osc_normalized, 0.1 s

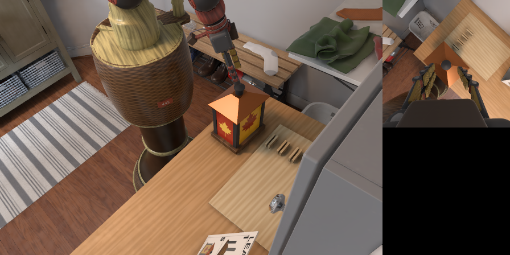R 355 210 320, 11 26 -96, 91 -41 0, 64. Camera 973 -172 956, -60 20 -78, 44 89 -10

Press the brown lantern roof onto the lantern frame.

[-0.004, -0.014, 0.107, 0.000, 0.000, 0.000, 0.03]
